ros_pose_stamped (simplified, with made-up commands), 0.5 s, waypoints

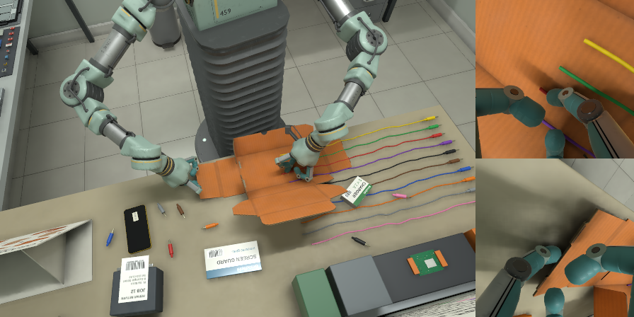R 446 -316 14, 8 41 -91, 17 89 42, 10, tips 0 -1 147, 17 10 109, -17 9 108. L 528 -20 16, -9 -44 -89, -76 61 -23, 11, tips 0 -1 145, 17 -9 108, -17 -10 108. Base. Camera 926 -297 944, -47 13 -87, 38 92 -7
right_pose: {position: {x: 0.4463, y: -0.3164, z: 0.0145}, orientation: {x: 0.090, y: 0.973, z: 0.214, w: 0.021}}
right_gripper: {position: 0.0104}
right_thumb: {thumb_x: 0.0000, thumb_y: -0.0007, thumb_z: 0.1471}
right_index: {index_x: 0.0170, index_y: 0.0096, index_z: 0.1086}
right_middle: {middle_x: -0.0169, middle_y: 0.0094, middle_z: 0.1082}
left_pose: {position: {x: 0.5281, y: -0.0204, z: 0.0158}, orientation: {x: 0.397, y: -0.888, z: 0.189, w: 0.134}}
left_gripper: {position: 0.0106}
left_thumb: {thumb_x: 0.0000, thumb_y: -0.0014, thumb_z: 0.1455}
left_index: {index_x: 0.0166, index_y: -0.0095, index_z: 0.1083}
left_middle: {middle_x: -0.0169, middle_y: -0.0096, middle_z: 0.1084}
base: {forward: 0.0000, left: 0.0000, turn_left: 0.000}

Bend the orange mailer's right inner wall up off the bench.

right_pose: {position: {x: 0.4491, y: -0.3011, z: 0.0290}, orientation: {x: 0.086, y: 0.923, z: 0.374, w: 0.035}}
right_gripper: {position: 0.0107}
right_thumb: {thumb_x: 0.0000, thumb_y: 0.0003, thumb_z: 0.1466}
right_index: {index_x: 0.0167, index_y: 0.0101, index_z: 0.1086}
right_middle: {middle_x: -0.0167, middle_y: 0.0090, middle_z: 0.1087}
left_pose: {position: {x: 0.5228, y: -0.0203, z: -0.0008}, orientation: {x: 0.398, y: -0.889, z: 0.179, w: 0.139}}
left_gripper: {position: 0.0292}
left_thumb: {thumb_x: 0.0000, thumb_y: 0.0291, thumb_z: 0.1559}
left_index: {index_x: 0.0161, index_y: -0.0099, index_z: 0.1079}
left_middle: {middle_x: -0.0170, middle_y: -0.0096, middle_z: 0.1083}
base: {forward: 0.0000, left: 0.0001, turn_left: 0.000}
